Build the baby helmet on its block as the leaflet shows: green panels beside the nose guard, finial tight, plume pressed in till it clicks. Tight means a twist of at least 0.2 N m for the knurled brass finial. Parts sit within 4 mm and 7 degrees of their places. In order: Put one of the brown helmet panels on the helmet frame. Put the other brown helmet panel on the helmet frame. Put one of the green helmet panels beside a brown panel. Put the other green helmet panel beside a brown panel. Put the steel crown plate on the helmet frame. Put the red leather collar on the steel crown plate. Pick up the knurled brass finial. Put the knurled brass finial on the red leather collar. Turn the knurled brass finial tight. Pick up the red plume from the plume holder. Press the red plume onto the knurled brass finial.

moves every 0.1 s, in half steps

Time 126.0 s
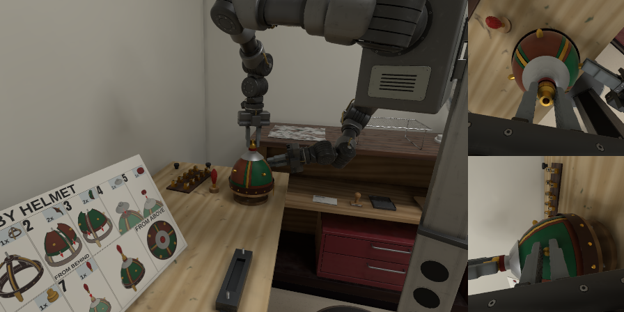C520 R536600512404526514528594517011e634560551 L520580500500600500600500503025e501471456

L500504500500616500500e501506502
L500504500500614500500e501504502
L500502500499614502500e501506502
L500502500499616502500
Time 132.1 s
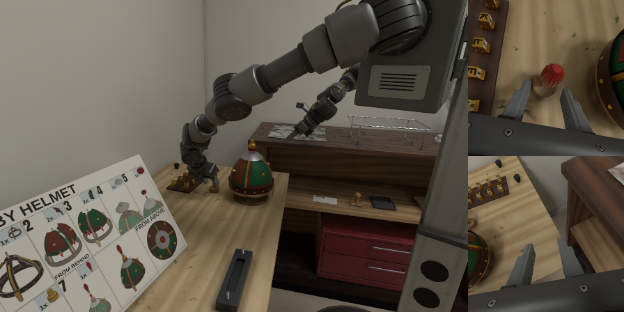C520 R561589554439572533548501587034e644519587 L481624510530580552587499451045e500527438

L507522512
L505516510
hold
hold
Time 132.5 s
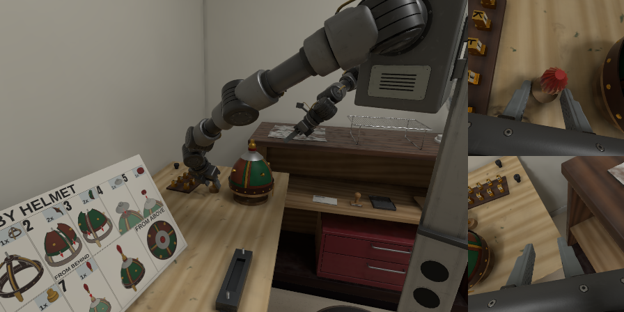C520 R561589554439572533548501587034e644519587 L482626512529580552587500451045e506531442

L500500500
L500500500500500500460
L500500500500500500460
L500500500500500500460
L500500500500500500465
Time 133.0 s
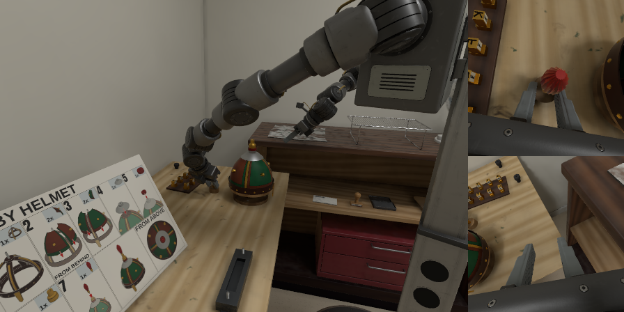C520 R561589554439572533548501588034e644519587 L482626512529580552587500451028e506531442

hold
hold
L501496498
L501486498
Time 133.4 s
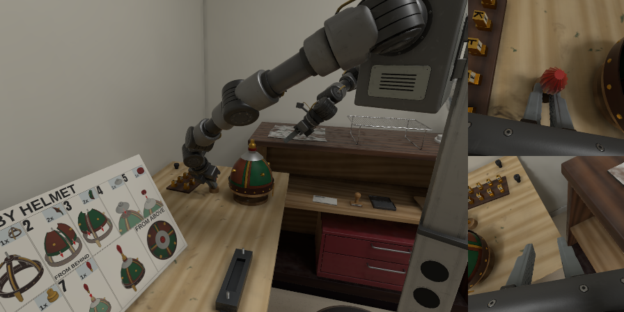C520 R561589554439572533548501588034e644519587 L482626512529580552587500451012e505531442

L500472500
L500460500
L500452500
L500450500
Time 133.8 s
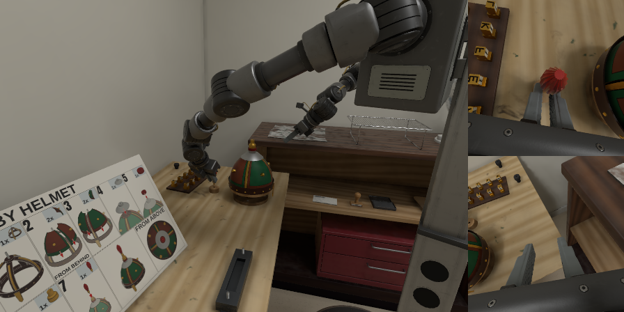C520 R561589554439572533548501588034e644519587 L482619512529580552587500451012e498523437

L500460500
L501480498
hold
L502500501
